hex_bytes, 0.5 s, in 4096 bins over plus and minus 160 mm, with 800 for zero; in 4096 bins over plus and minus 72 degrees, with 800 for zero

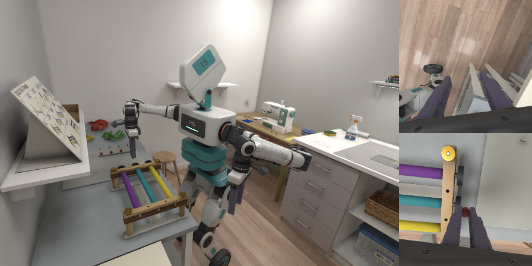R -339 540 1023, 1 100 2, -47 -1 88, 15. L 176 535 640, 0 100 0, -53 0 -85, 60. Base. Camera 709, 2 35 94, 100 -7 0

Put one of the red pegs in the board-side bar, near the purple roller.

8B767487E8078157C0EF1800800800800800800872800800800
